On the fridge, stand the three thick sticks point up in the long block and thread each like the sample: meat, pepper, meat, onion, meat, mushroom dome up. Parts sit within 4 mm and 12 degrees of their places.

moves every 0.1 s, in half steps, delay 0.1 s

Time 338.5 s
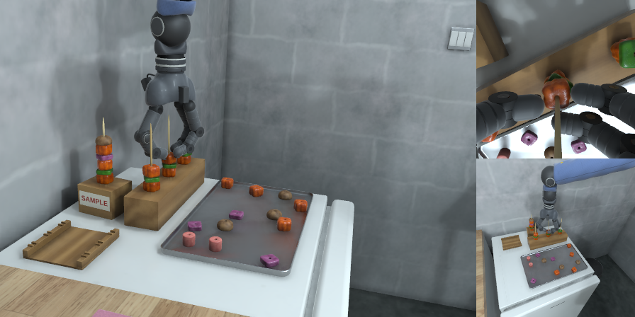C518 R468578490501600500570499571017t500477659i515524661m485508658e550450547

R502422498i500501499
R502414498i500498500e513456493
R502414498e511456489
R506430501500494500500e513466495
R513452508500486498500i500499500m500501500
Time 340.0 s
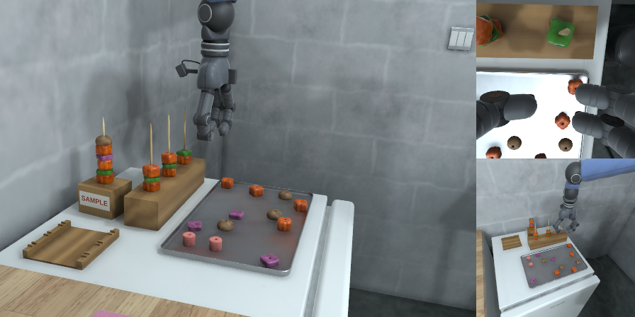C518 R490574509501600500529499596034t500471659i515527660m485527660e570446568

R534572524
R525566515e507572529
R515550510
R506536503
R502514498
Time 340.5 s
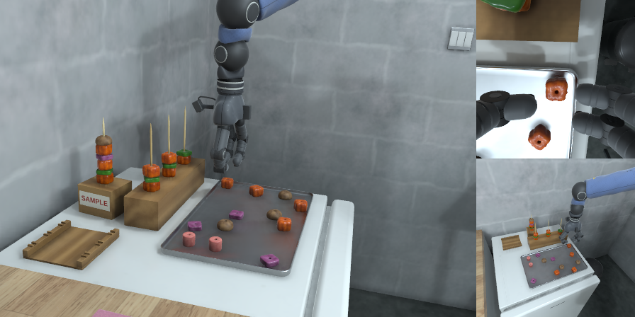C518 R498593516501600500528499596034t500471659i515527660m485527660e573461576

R502502496
hold
hold
R502510498500498500500
R502522498
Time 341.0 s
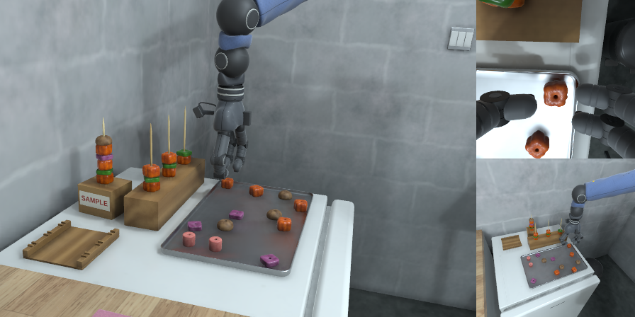C518 R498596516501600500529499596034t500471659i515527660m485527660e572462576

R502524498500498500500
R502518498
R502508496
R502500496
hold
